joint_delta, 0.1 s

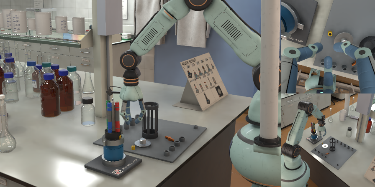R joints -18 34 101 -2 41 116, 477 160 941, -1 0 -100, -12 -99 0, 25, tips 0 -21 147, 18 10 147, -18 11 147. Torso joints 313. Base. Camera -303 1311 1446, 52 -81 -27, -84 -54 1

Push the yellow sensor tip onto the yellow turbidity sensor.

R505543511491444509501t500499500i500500500m500500500 B500500500
